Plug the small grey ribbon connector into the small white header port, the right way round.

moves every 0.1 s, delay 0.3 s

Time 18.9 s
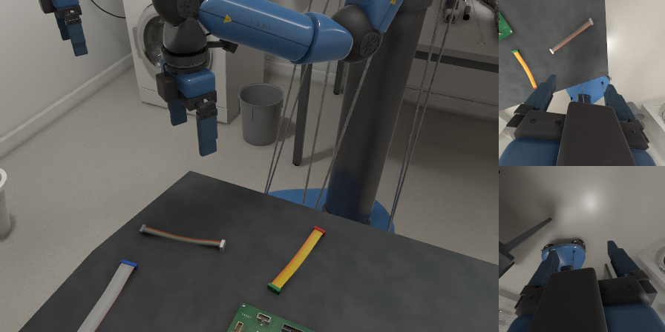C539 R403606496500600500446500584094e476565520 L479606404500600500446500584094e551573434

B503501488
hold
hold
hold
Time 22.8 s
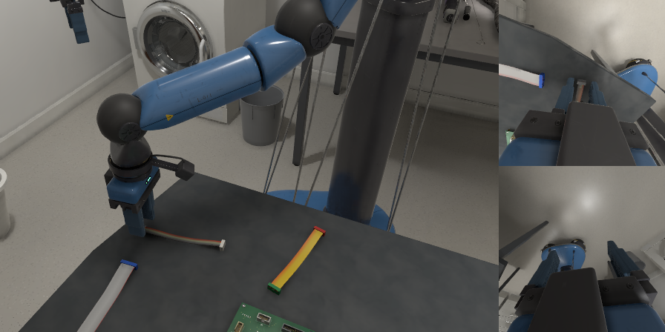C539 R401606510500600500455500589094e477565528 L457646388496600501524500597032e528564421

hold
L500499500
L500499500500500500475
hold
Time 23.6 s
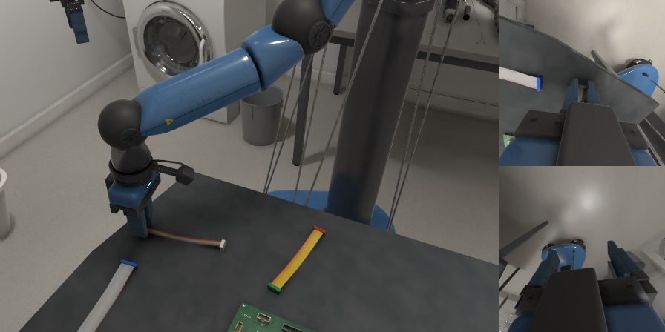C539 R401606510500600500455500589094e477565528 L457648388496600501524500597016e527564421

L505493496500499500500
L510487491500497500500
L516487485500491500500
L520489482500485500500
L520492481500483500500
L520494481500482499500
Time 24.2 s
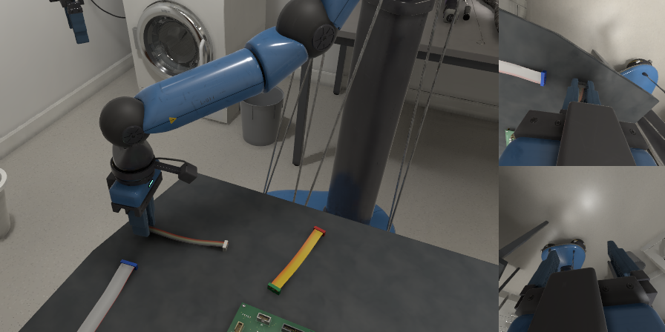C539 R401606510500600500455500589094e477565528 L459645386496600501522500598016e530565421

L519495482500482499500
L518496483500482499500
L518496482500481499500
L518496483500481499500
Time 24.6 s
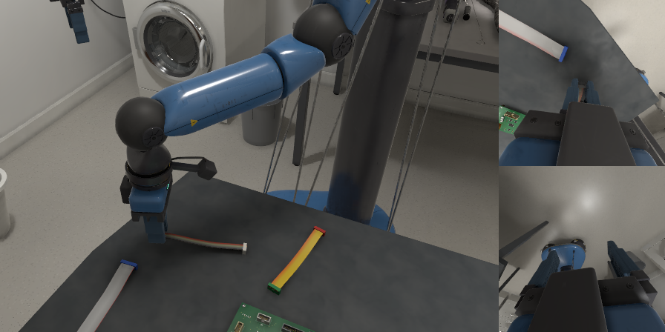C539 R401606510500600500455500589094e477565528 L468641377496600500497500600016e536568420

L518497483500482499500
L518498483500482499500
L518498483500482499500
L518498483500482499500
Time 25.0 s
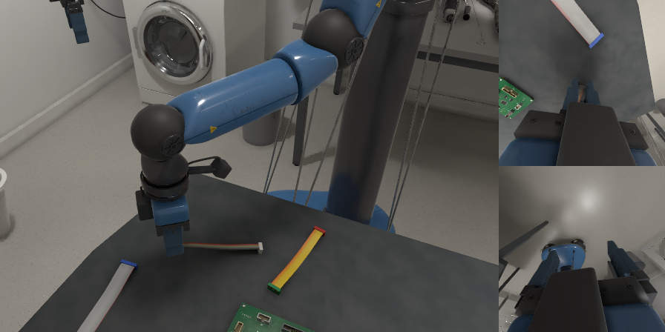C539 R401606510500600500455500589094e477565528 L475640370497600500469500595016e540569418

L518498483500482500500
L518499482500481500500
L519499482500481499500
L519499481500482499500
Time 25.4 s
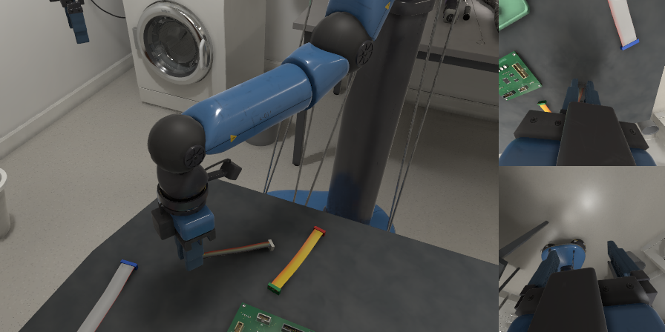C539 R401606510500600500455500589094e477565528 L483639362499600499444500583016e543570416

L519500482500483500500
L519501482500484500500
L518501483500486499500
L517501484500488499500
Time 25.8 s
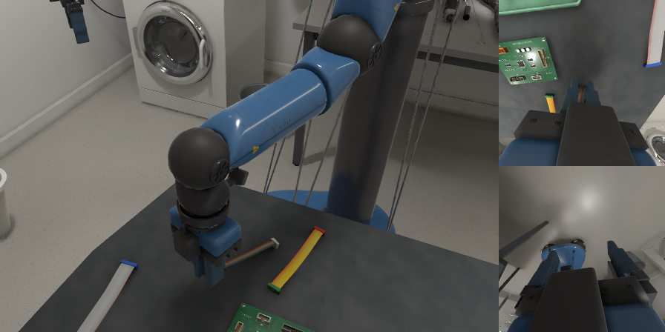C539 R401606510500600500455500589094e477565528 L490639355500600499425500566016e545570413

L516503485500491500500
L515504486500494500500
L511504489
L507504493
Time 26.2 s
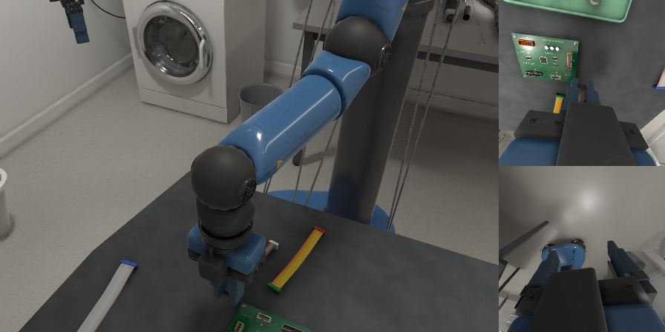C539 R401606510500600500455500589094e477565528 L499639346500600500411501545016e547569409

L504503497
hold
hold
hold
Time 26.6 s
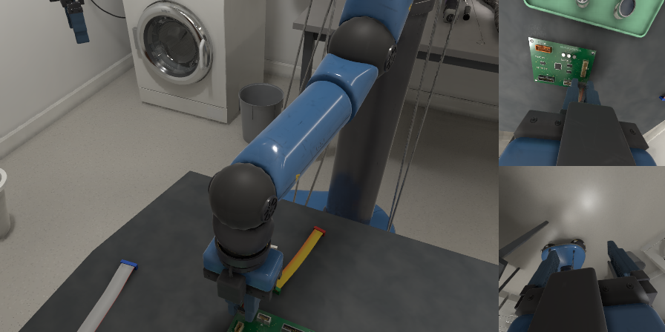C539 R401606510500600500455500589094e477565528 L504641341500600500409500541016e548568406

hold
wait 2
L505500500
L510500501500500501500
L512500502
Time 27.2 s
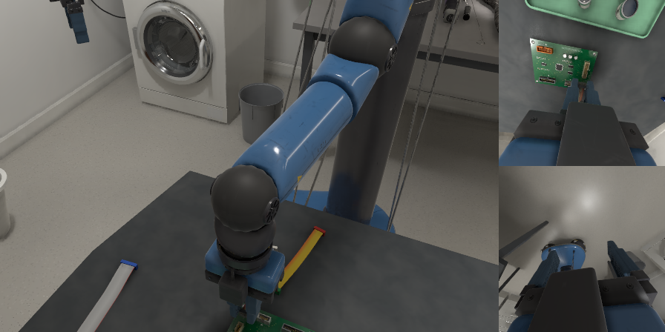C539 R401606510500600500455500589094e477565528 L505641341500600500409501541016e548568406

L511500502499500500500
L510501502499500500500
L508502501
L505502501
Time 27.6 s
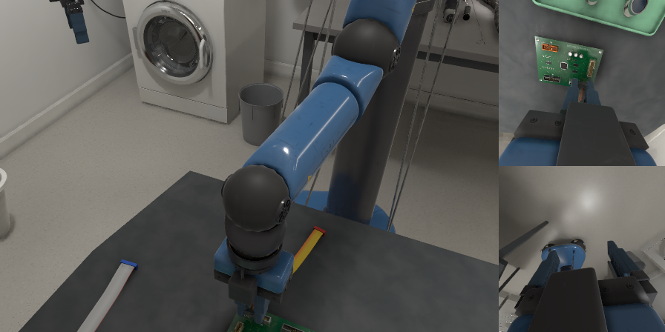C539 R401606510500600500455500589094e477565528 L508642341500600500409500541016e551569408

L503503501
L502503500
L501503500
L500503500
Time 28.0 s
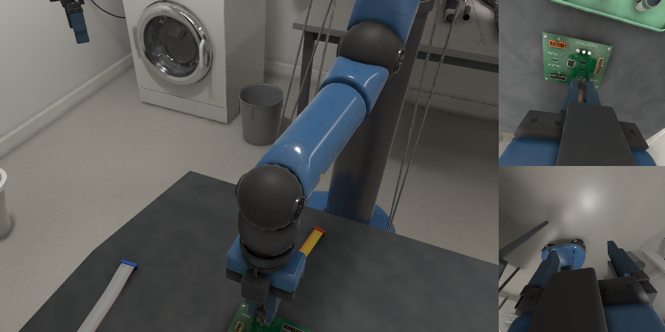C539 R401606510500600500455500589094e477565528 L511642342499600499409500541016e553571410

L500503500
hold
L501502500
hold
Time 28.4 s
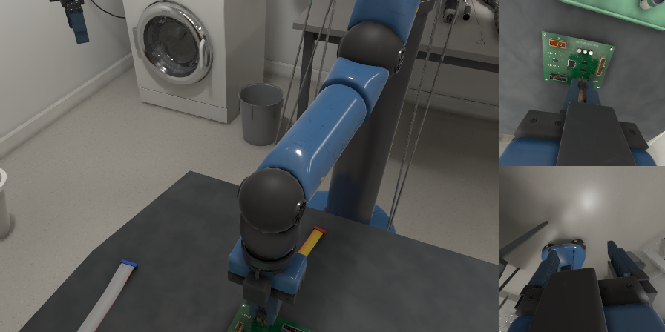C539 R401606510500600500455500589094e477565528 L512644342500600499409500541016e553571410

hold
L500504500
L500506500
L501507500
L501509500
L501510500
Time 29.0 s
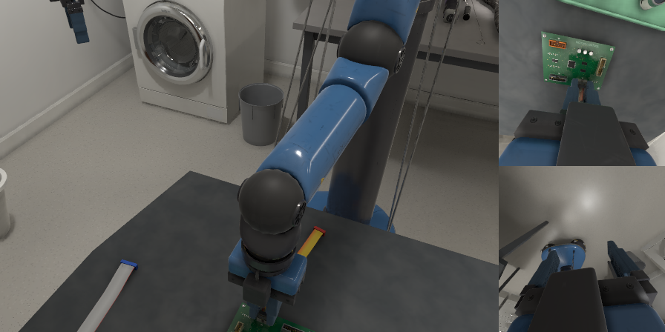C539 R401606510500600500455500589094e477565528 L512644342499600499409500541016e553571410

L501511500
L501509500
hold
hold
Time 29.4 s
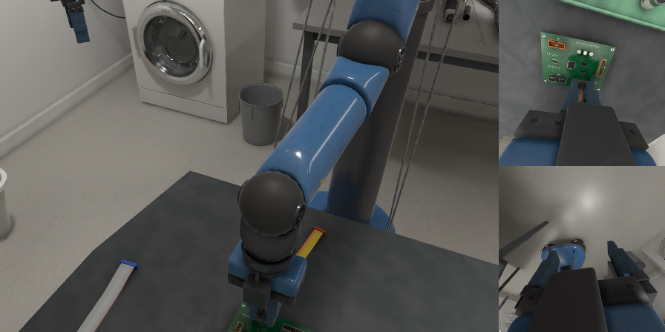C539 R401606510500600500455500589094e477565528 L512645342499600498409500541016e552570409

hold
L501506501
L501502501
L501500501
L501499501
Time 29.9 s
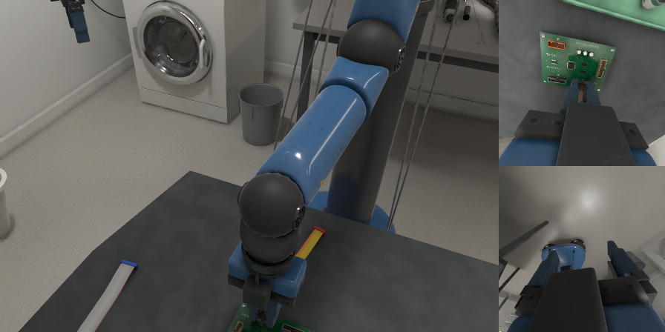C539 R401606510500600500455500589094e477565528 L512646342499600499409500541016e552570409

hold
hold
L501499500500500500516
hold
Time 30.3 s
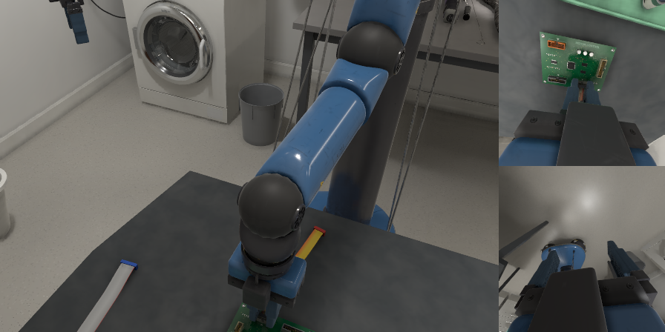C539 R401606509500600500455500589094e476565528 L512646342499600499409500541016e553571410

hold
hold
L500494501
L500487501
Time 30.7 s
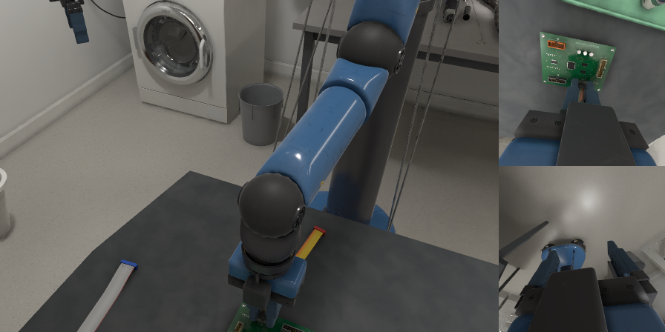C539 R401606510500600500455500589094e477565528 L512646342499600499409500541016e553571410

L500480500
L500475500
L500471500
L500469500
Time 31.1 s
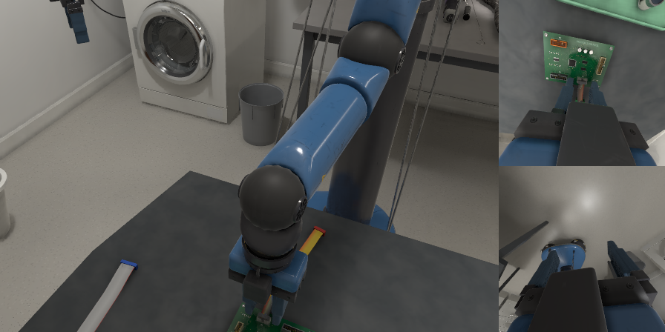C539 R401606510500600500455500589094e477565528 L512642342499600499409500541032e553571410

L500473500
L500479500
L500485500
L500491500
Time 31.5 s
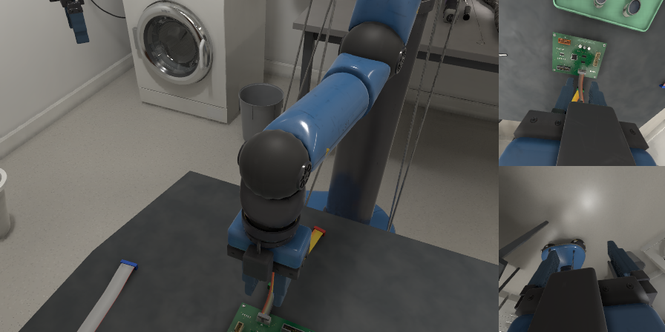C539 R401606510500600500455500589094e477565528 L512629342499600499409500541032e554571411

L500496500
L500498500
hold
hold
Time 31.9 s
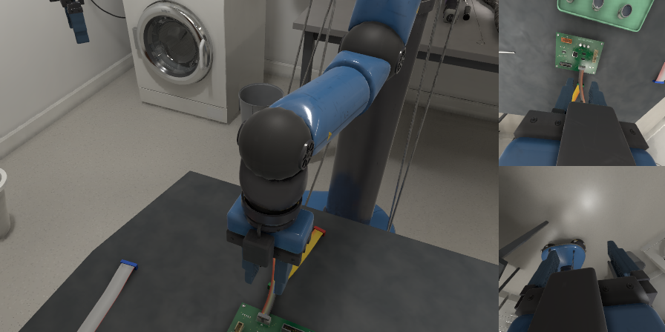C539 R401606510500600500455500589094e477565528 L512623342499600499409500541032e553571411

hold
hold
hold
hold
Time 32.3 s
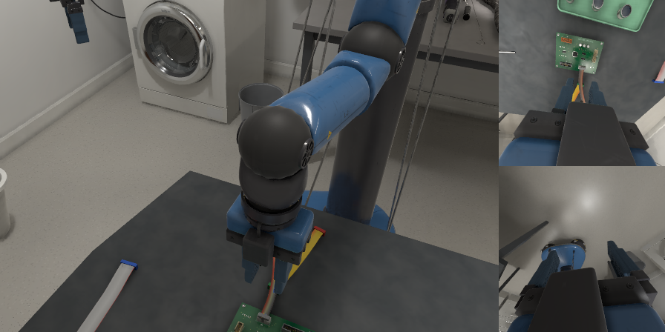C539 R401606510500600500455500589094e477565528 L512623342499600499409500541032e553571411

hold
hold
hold
hold
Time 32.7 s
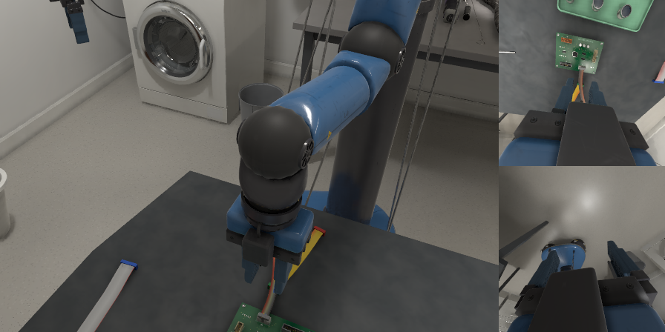C539 R401606510500600500455500589094e477565528 L512623342499600499409500541032e553571411

done
